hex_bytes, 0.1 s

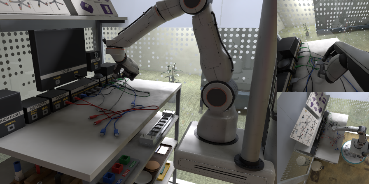R -102 318 1281, -35 82 46, 80 1 60, 4, tips 25 49 154, 26 83 156, 9 64 89, -14 61 80, -31 60 72. Base. Camera 415, 0 30 95, 100 1 0

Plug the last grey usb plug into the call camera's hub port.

89489982184C7F97A7FFF80080D7F38007F37F3800800800800800800800800800800800800
